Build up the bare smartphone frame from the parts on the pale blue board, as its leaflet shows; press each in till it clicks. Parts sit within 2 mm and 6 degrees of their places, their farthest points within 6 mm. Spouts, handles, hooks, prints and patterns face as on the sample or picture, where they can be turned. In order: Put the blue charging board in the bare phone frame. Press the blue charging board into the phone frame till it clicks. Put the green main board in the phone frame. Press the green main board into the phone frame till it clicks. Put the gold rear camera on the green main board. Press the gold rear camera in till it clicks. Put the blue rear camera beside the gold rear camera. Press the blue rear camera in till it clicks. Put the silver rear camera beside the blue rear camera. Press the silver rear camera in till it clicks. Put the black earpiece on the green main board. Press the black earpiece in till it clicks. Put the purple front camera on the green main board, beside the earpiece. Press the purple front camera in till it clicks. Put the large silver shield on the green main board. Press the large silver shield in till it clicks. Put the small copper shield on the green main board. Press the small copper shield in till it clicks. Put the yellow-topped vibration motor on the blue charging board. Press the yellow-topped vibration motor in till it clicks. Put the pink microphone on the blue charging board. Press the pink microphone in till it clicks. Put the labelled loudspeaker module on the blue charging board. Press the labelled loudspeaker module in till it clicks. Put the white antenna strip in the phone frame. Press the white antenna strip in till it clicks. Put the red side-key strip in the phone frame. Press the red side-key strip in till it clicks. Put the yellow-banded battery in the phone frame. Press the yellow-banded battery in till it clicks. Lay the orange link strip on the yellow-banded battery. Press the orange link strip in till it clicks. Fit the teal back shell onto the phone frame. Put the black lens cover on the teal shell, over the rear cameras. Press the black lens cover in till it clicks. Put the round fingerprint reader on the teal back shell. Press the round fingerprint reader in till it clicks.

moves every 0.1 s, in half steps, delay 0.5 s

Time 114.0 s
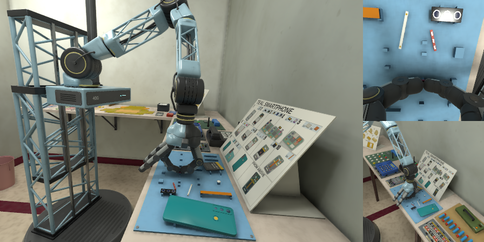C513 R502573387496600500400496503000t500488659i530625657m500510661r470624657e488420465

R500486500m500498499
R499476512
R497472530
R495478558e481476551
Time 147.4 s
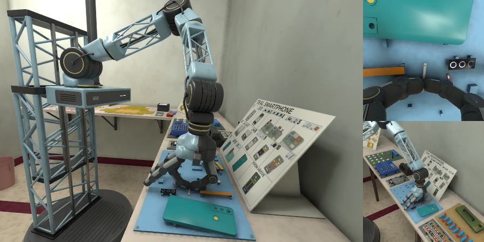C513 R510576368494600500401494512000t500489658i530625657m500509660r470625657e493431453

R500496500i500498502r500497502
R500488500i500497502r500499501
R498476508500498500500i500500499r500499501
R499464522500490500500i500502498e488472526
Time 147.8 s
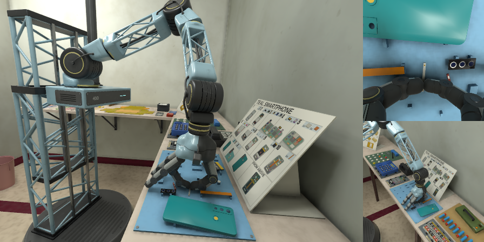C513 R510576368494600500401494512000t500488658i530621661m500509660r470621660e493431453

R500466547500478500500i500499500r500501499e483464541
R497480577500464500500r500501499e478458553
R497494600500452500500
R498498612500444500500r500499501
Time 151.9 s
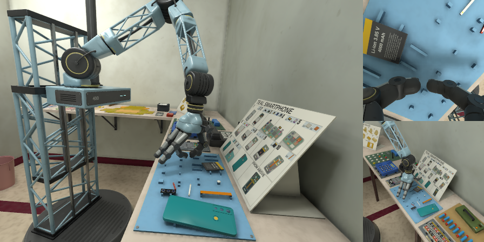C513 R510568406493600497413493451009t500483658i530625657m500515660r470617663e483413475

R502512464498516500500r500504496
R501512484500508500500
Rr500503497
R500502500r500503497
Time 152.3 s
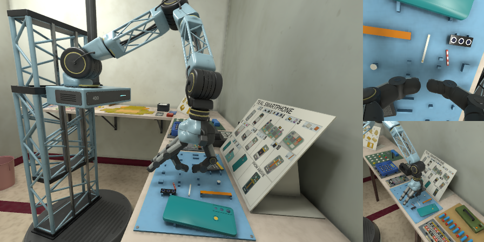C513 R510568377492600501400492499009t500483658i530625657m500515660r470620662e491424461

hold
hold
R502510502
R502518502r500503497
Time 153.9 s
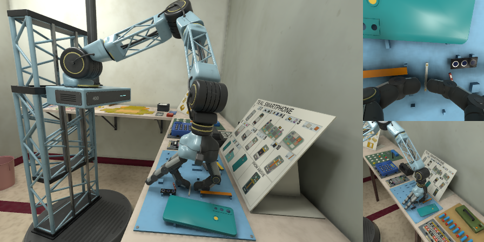C513 R512575368492600501401492514009t500483658i530625657m500515660r470618663e495433454

Rt500503500m500497500
Rt500505500m500495500
hold
Rt500504500m500495500
Rt500504500m500495500
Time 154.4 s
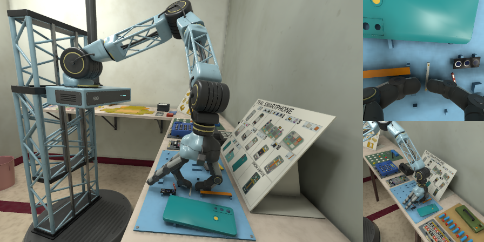C513 R513575368492600501401492514009t500483658i530625657m500515660r470619662e495434454

Rt500504500
Rt500501499i500498502m500497498r500505496
Rt500501498i500494505m500496497r500502499
Rt500502498i500493506r500499501
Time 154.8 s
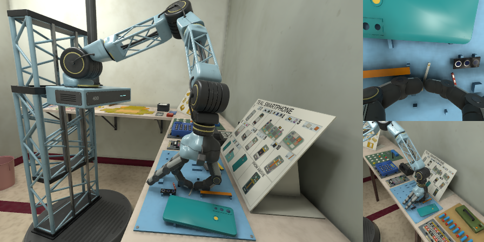C513 R513576368492600501401492514001t500487658i530625657m500511660r470619662e495434454

Ri500492506m500496498r500496503
Ri500492506r500496503
Rt500503499i500492506m500495498r500496503
Ri500492505r500494504
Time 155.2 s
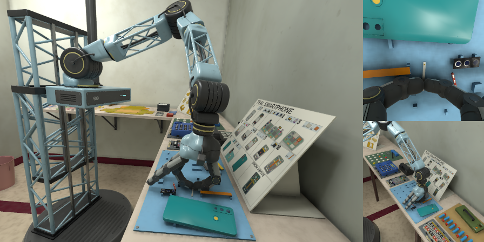C513 R513575368492600501401492514000t500489658i530624658m500509660r470620661e495434454

Ri500492505r500493505
Ri500492505r500493505
Ri500493504r500493504
hold
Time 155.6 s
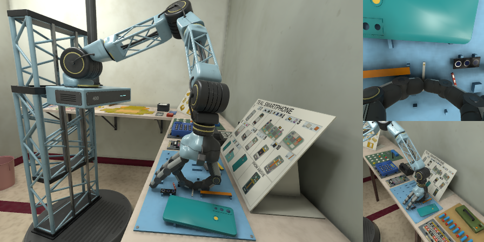C513 R513576368492600501401492514000t500488658i530614665m500509660r470616664e495434454

Ri500495503r500496502
R500498500r500495503
R500494500r500495503
R500488500i500496502
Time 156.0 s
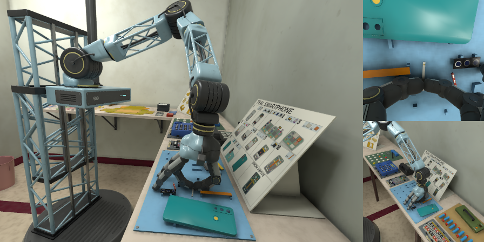C513 R513575368492600501401492514000t500488658i530606671m500509660r470609669e495434454

R500484500
R500486500
Rr500499500
hold
hold
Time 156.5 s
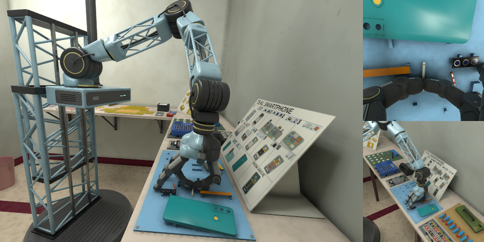C513 R513574368492600501401492514000t500488658i530602673m500509660r470602673e495433455

R498490500
R499480504498498500500
R499478524498488500500
R497484551500474500500
R497492581500460500500
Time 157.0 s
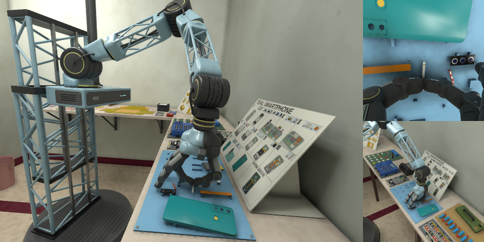C513 R513572368492600501401492514000t500488658i530600674m500509660r470600674e494432455

R495496605500450500500e475454568
R493498623500440500500e469452575
R493500634500434502500
R491500635500434502500
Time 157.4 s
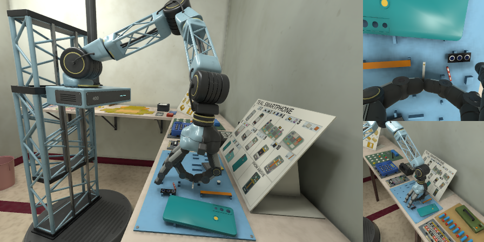C513 R512569370492600500401492510000t500488658i530600674m500509660r470600674e493428458

R493500636500434500500
R493500636502434500500
R491500635502434502500
R491500635500434500500
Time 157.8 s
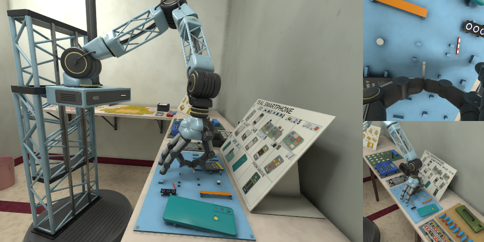C513 R512568392493600497404493473000t500488658i530600674m500509660r470600674e487418471

R491500633500436500500
R492500621502440500500
R495502607502446500500
R496506585502458500500
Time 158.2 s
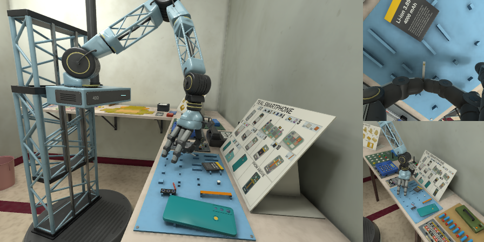C513 R510568422495600494430492429000t500488658i530600674m500509660r470600674e477407485

R496512565500470500500
R498514536500482500500
R499512516
R499506504502498500500
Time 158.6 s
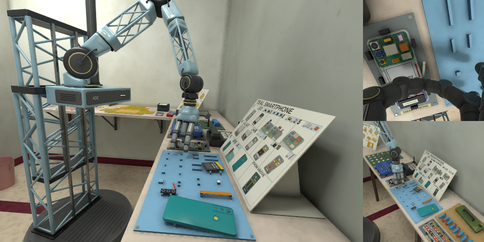C513 R509568450498600492472492404000t500488658i530600674m500509660r470600674e467399496

hold
R500500498
hold
hold
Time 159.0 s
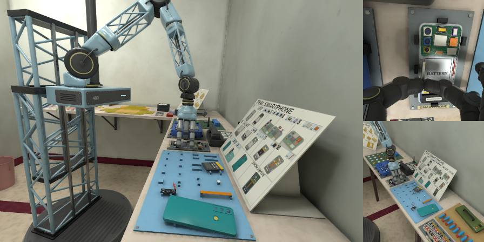C513 R509570464500600491495491400000t500488658i530600674m500509660r470600674e464399501

hold
R496508499
R495514497
R497514497
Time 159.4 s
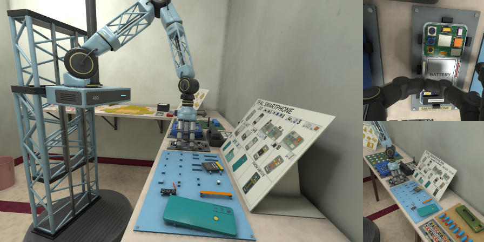C513 R508571465500600492497492400000t500488658i530600674m500509660r470600674e465399500

R498510500
hold
Rt500503498
hold
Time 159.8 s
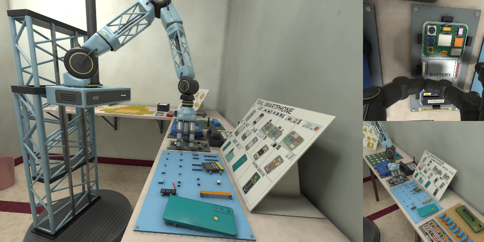C513 R508572465500600492497492400000t500488658i530600674m500509660r470600674e466399500

hold
Rt500502499i500512493m500498498r500512493
Rt500499500i500516490m500501500r500518489
Rt500496500i500518488m500504500r500519488
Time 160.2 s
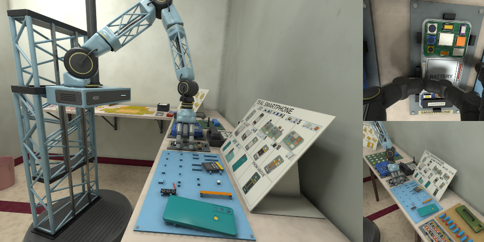C513 R508574465500600492497492400000t500488658i530600674m500509660r470600674e467400499

Ri500514490m500504500r500513490
Ri500509493r500507494
Ri500505496r500504496
Ri500502498r500503497
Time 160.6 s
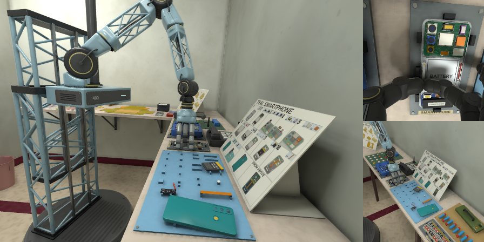C513 R508574465500600492497492400000t500489658i530602673m500509660r470602673e467400499

Ri500503497
hold
Ri500503497
hold
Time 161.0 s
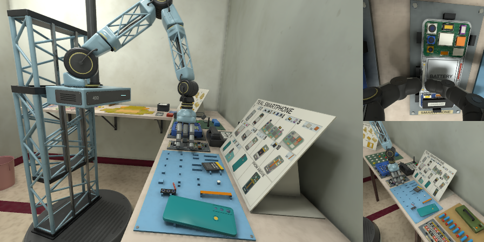C513 R508574465500600492497492400004t500485658i530623659m500513660r470622659e467400499

R500496500
R500490500
R501488496
R500492490498500502500
R501498484494500501500
R502500482494500501500e499510522
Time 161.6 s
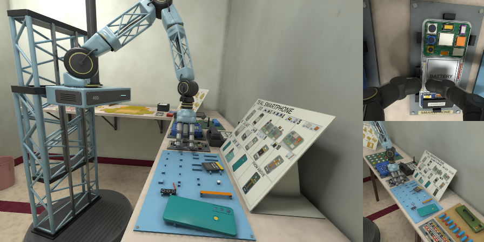C513 R508574465500600492497492400005t500485658i530622659m500513660r470624657e467400499

R501502484496500499500
R500506492498500500500
R498510498
R500512500
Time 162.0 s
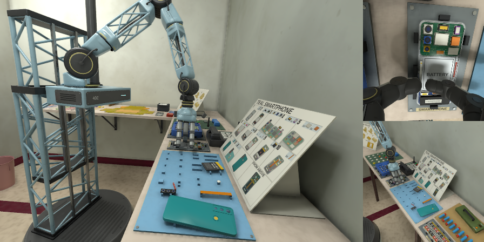C513 R508572463500600491497491400005t500485658i530622659m500513660r470624657e466400500

R500512500
R500516500
R500516500t500498503
R498514498
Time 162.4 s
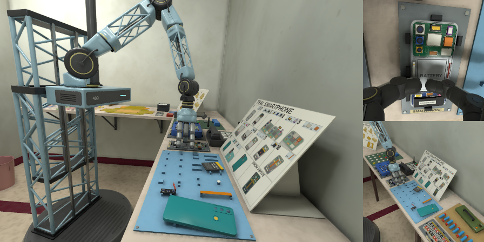C513 R508573461500599488497488401005t500485658i530622659m500513660r470624657e466401502

Rt500496506
Rt500495507
Rt500494507
hold
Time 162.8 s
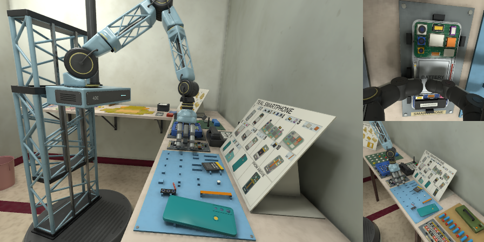C513 R508574461500599489497489401002t500487654i530622659m500513660r470624657e468402501

Rt500493508
Rt500492508
hold
Rt500491509
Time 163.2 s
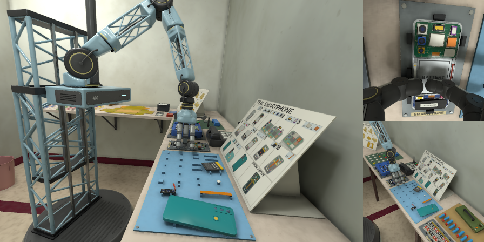C513 R508574461500599489497489401002t500488655i530622659m500513660r470624657e468402501

Rt500491509
R500506500t500486509m500504500
R500494500t500484509
R498480489498506502500t500483508
R495468468498518500500t500486505
R494470433498536500500t500497499
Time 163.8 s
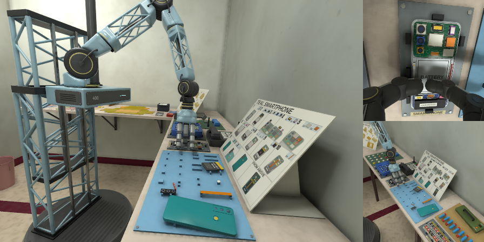C513 R508574461500599489497489401002t500487656i530622659m500513660r470624657e468402500

R493484402500552500500t500506495
R491498381502562500500t500509494
R491500371502568500500
R490500369502570498500
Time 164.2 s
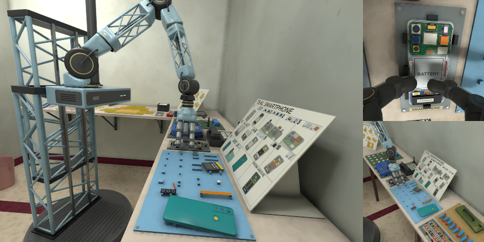C513 R508572460499599489496489401017t500477663i530622659m500516660r470624657e466401502

R487500370500570498500e545534444
R488500368500570500500
R490500369500570500500
R490500369500570498500
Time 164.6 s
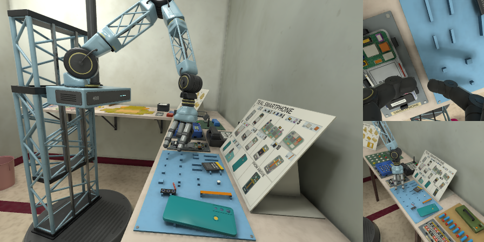C513 R506568437495599490454489412016t500478659i530622659m500517660r470624657e469401495

R488500368500570498500
R487500374498566498500
R490500387498558498500e530546437
R491502408498550498500
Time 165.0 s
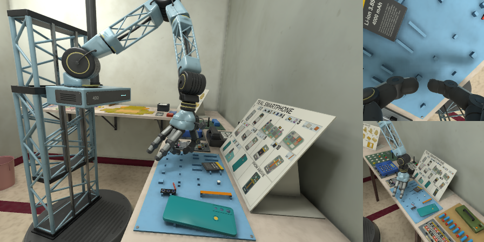C513 R503568409491600495415490448014t500480658i530622659m500517660r470624657e479408482

R493510429498538500500
R496514452498526500500
R497514475500512498500
R498510491500504498500
